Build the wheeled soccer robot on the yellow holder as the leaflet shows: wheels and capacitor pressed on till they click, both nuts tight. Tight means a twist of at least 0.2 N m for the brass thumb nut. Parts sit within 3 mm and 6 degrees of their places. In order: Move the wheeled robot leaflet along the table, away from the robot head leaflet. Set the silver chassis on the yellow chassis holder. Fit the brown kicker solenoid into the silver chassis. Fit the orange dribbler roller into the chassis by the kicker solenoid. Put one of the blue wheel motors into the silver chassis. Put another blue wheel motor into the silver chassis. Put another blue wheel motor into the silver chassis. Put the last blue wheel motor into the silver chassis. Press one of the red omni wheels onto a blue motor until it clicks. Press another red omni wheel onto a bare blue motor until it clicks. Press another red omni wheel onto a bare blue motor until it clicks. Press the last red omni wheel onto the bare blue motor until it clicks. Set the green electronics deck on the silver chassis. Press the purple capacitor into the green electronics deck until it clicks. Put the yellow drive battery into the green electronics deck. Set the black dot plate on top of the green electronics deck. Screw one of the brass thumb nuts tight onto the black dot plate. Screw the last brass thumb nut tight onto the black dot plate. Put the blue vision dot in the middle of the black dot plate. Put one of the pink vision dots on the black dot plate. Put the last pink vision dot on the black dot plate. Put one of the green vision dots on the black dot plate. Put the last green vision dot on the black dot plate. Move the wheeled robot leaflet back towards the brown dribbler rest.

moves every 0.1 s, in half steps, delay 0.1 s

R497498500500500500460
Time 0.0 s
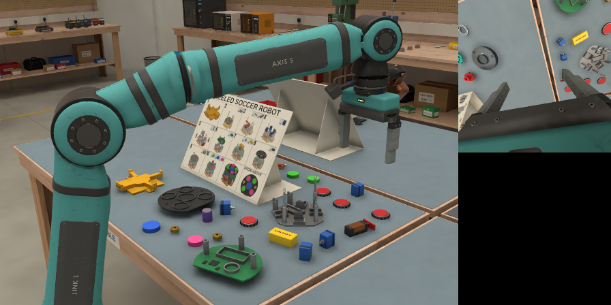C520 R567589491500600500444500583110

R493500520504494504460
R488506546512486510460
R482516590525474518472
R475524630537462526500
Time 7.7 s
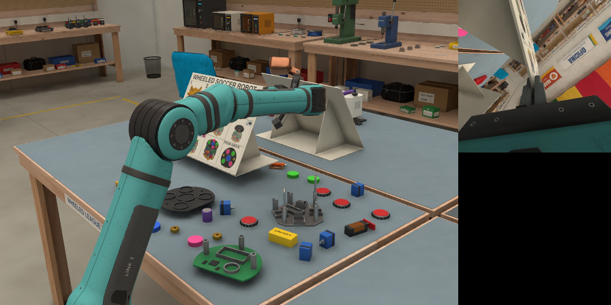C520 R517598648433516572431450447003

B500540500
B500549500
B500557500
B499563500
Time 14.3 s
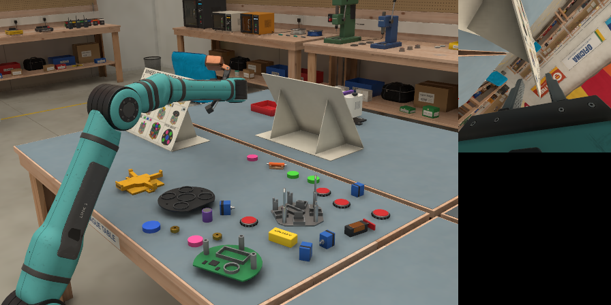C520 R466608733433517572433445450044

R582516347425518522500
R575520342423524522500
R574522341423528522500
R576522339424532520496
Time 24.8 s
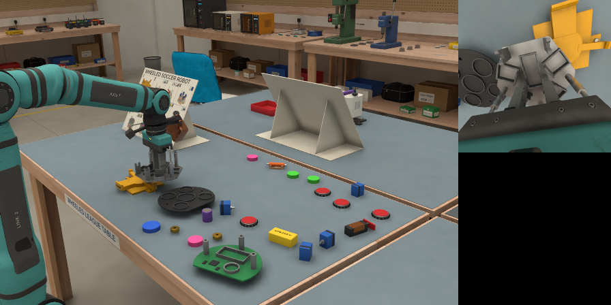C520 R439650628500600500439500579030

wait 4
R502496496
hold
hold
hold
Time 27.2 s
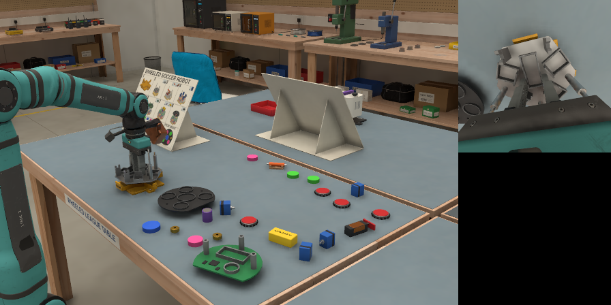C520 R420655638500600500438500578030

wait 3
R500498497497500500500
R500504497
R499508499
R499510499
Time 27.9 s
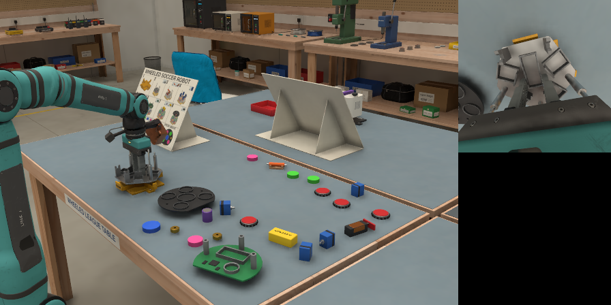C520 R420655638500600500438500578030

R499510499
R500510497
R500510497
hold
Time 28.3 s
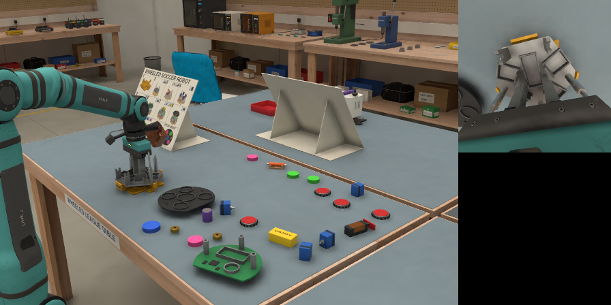C520 R420658638500600499438501578030

hold
hold
R499496499
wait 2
R500496497
R500498497500500500510
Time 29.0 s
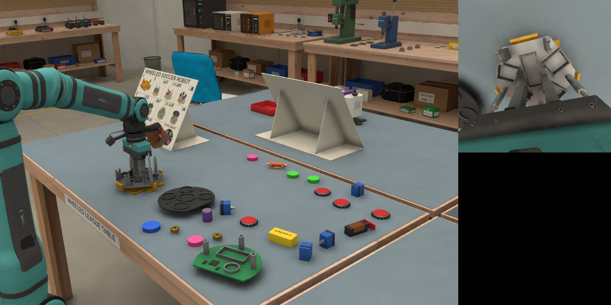C520 R420658638500600499438500578030

R500498497500500500507
R500496497
R500474497
R500446497
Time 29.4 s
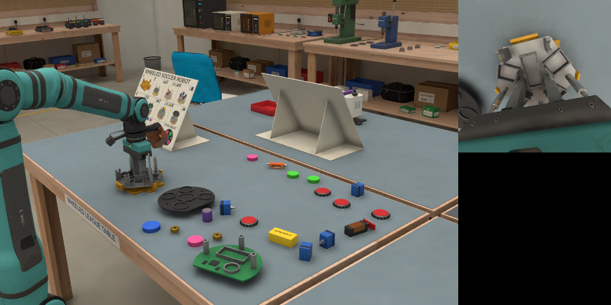C520 R420658638500600499438500578037

R509402498
R521370497
R562374497
R606402495499502501500
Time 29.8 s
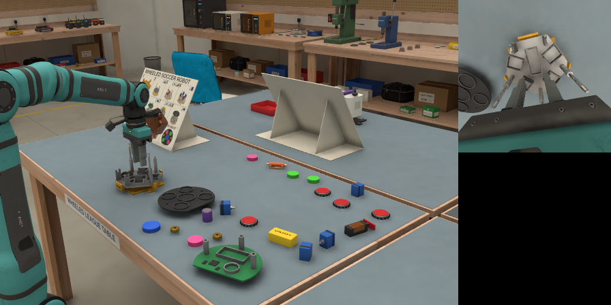C520 R422643638500600499438500578037

R645438493498504504500
R665462491497504506500
R671476480497504506500
R671482469496504504500
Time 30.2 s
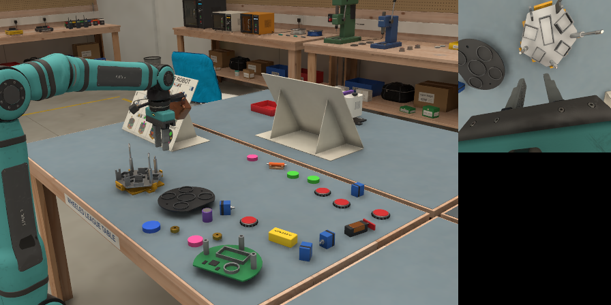C520 R444632637497600499439499579037

R668486450496506504500
R665488434494506505509
R658492418495506507500
R652494405495506507500
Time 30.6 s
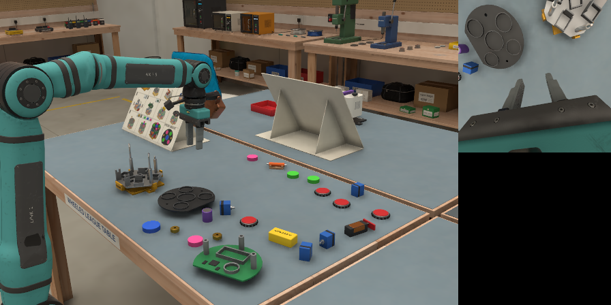C520 R471630629494600497442499581046

R642498392494506505500
R637500383494506505500
R632500377494506505500
R630502376494504505500
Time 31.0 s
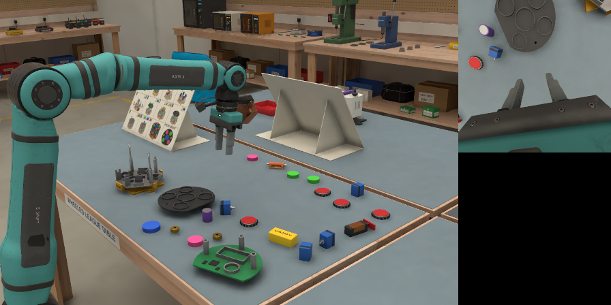C520 R494630612489599495445498583046

R629502374494504505500
R628502376493506507500
R629506377493506507500
R630510379493506507500
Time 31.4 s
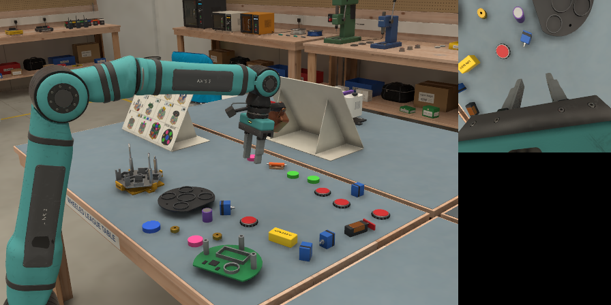C520 R515630592485599493447498585046

R632518380494504505500
R632526383494504505500
R631534386494504505500
R631540389494506505500
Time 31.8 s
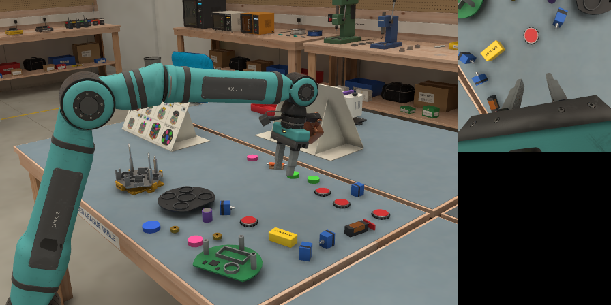C520 R536633573481598491450499586046

R633548393494504505500
R631554397496504504500
R626560404
R617560412497502500500
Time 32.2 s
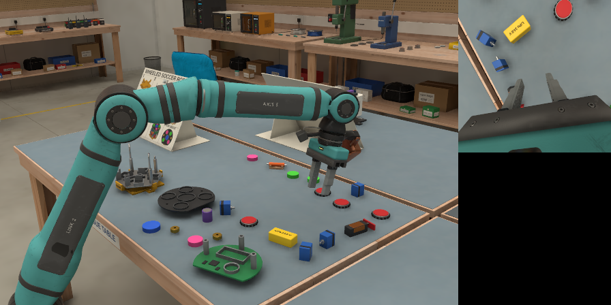C520 R557641555477597489452499588046

R597550428
R572538448
R543522469
R519510485
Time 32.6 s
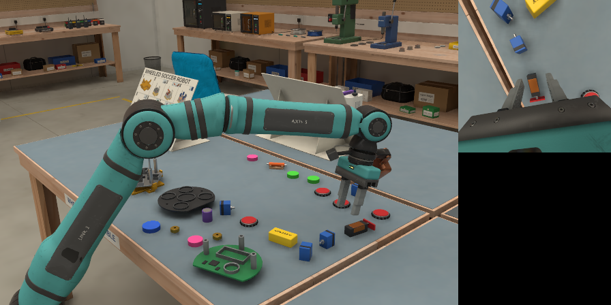C520 R573649544477597489453499588046

hold
hold
hold
hold
hold
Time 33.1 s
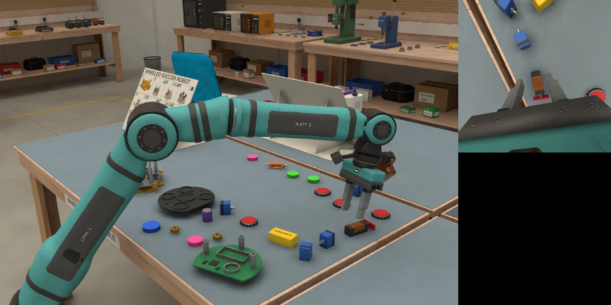C520 R574650542478597488453500588046

hold
R497496503
R496496504
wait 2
R497496500
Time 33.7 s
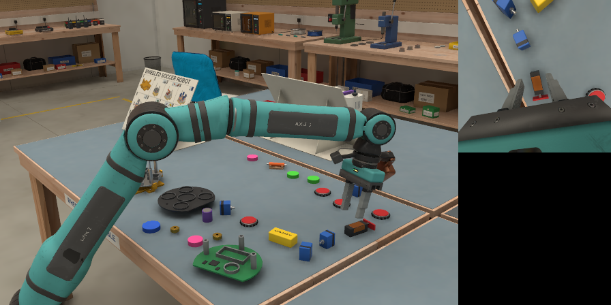C520 R574650543478597488453500588046

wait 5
R497514500
R499534501499500501500
R500552500
R500558500
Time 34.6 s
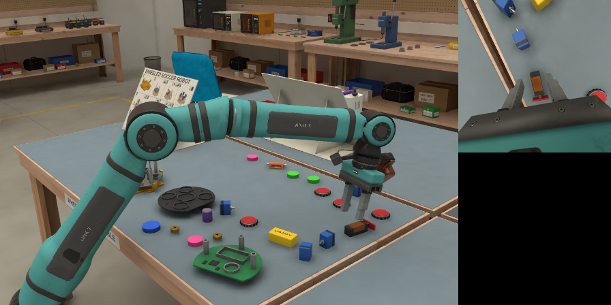C520 R574652543477597488453500588046

R497550500
R497538500
R497520500
hold
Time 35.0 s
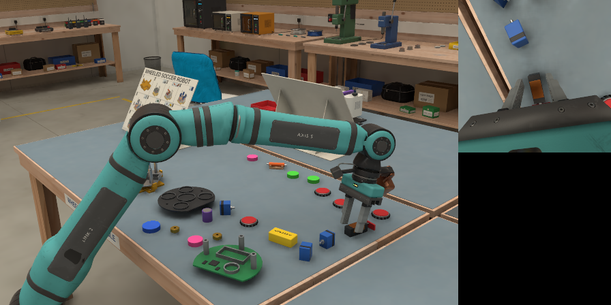C520 R574661543477596488453500588046

hold
R497496500500498500460
R499496501500498500460
R499496501500500500460
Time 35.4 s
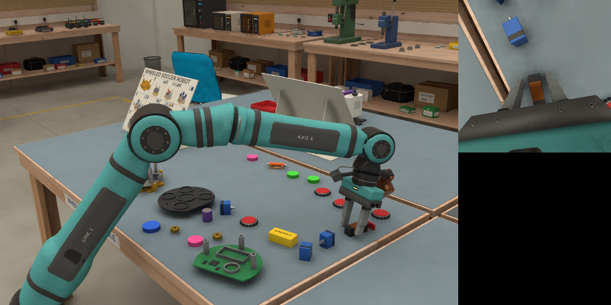C520 R574662543477596488453500588046

R499498501500500500475
hold
hold
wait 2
R497468500
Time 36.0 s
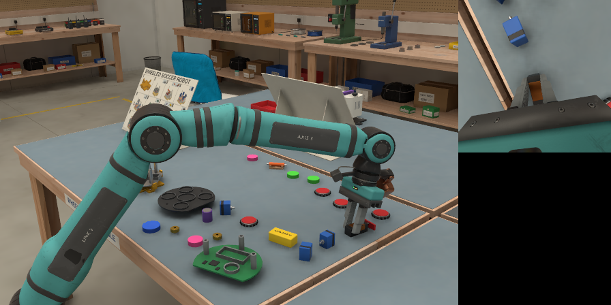C520 R574662543477596487452500588023

R497434500
R497386500
R496350501
R491330505
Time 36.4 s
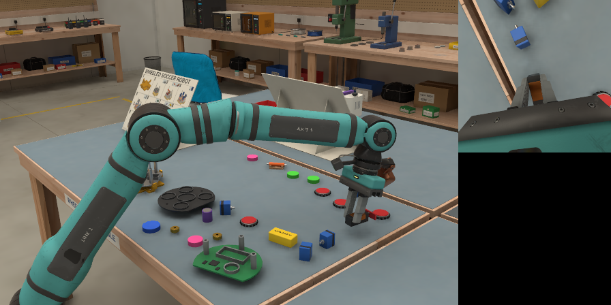C520 R574651543477596487452500588023

R480328510501496499500
R452346527507478499500
R420374546514456501500
R388416564518434499500
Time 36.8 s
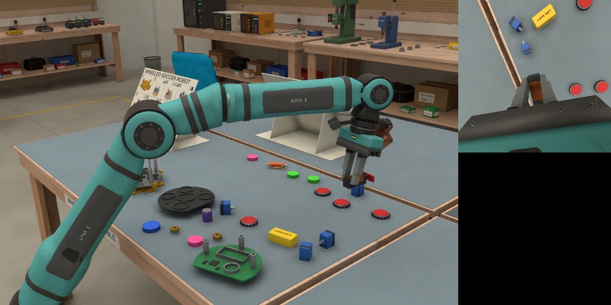C520 R571625545478597488447498585023

R369452576523424498500
R360478581524418497500
R357490584524416497500
R356496585523414495500
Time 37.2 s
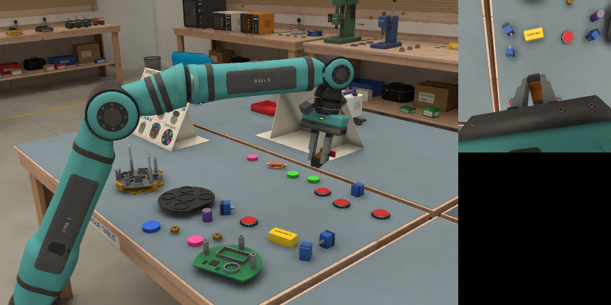C520 R550617557483598491417491554023

R354498584520414495500
R354496584519414494500
R354496584517416492500
R356496585517414492500
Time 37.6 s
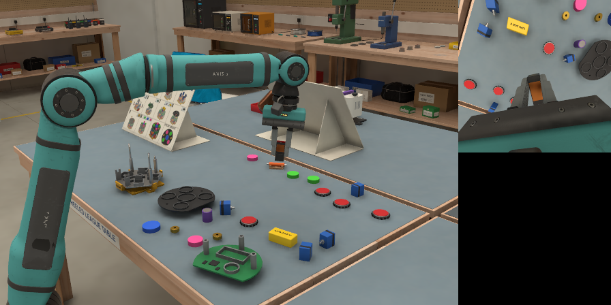C520 R527617571490599495401490507023

R356498585515414492500
R356498585513414491500
R354498584512414489500
R354496584512414489500
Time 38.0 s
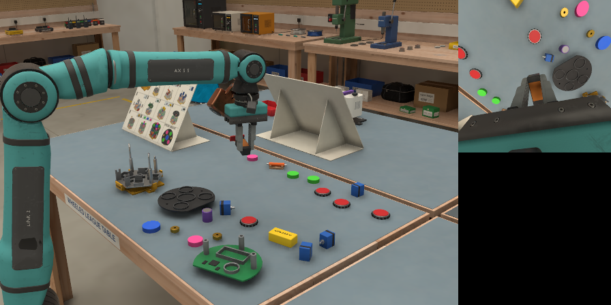C520 R505618585497600499409497459023

R356496582509414489500
R357496584508414488500
R357498584506412486500
R356496585505412485500
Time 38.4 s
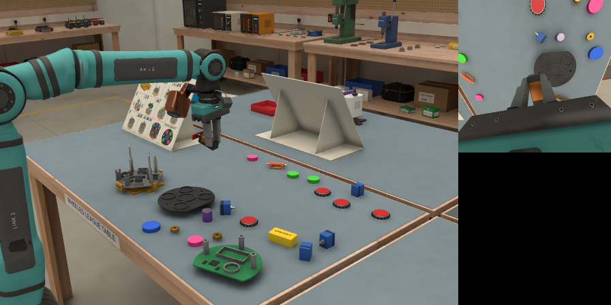C520 R482617599503600504439505421023

R356496585505412485500
R356496585502414485500
R356498582501414483500
R357496584499414482500
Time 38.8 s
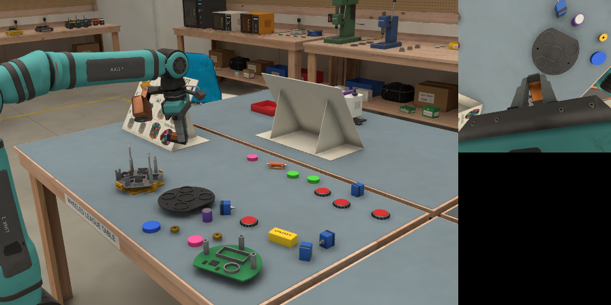C520 R459617614510599508484510402023

R356498582498414480500
R357504584495414480500
R360518581495416480500
R375552573495426483500
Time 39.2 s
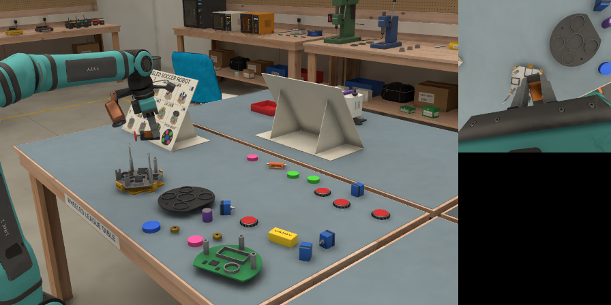C520 R436618627517598512533506406023

R397590562497442484500
R432626541498464491500
R462642521499482496500
R484628506
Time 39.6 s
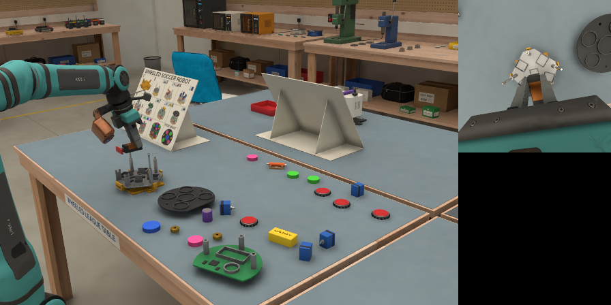C520 R420633637521597515560500420023

R494602500
R497568500
R499542499
R499522499
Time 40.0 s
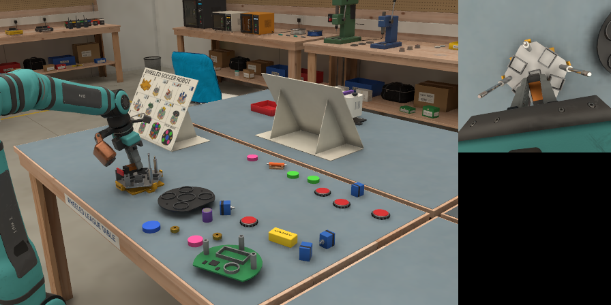C520 R419650638520597515562500421023

hold
hold
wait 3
R500498497
R502498496
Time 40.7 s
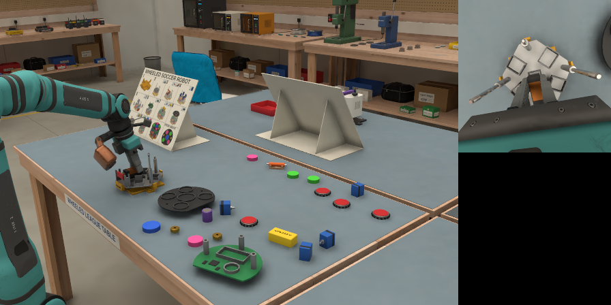C520 R419652638520597515561500421023

hold
hold
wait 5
R500498497500498500500
R501502499
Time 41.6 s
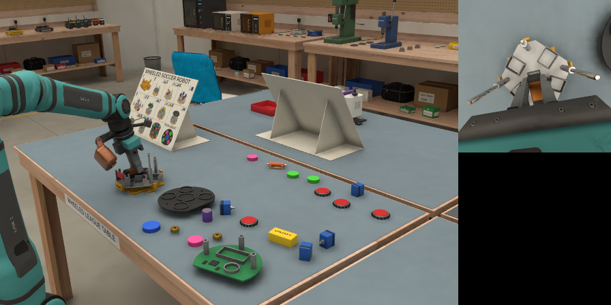C520 R419652638520597515561500421023

R501506499
R500508500
R499510499
R499510499
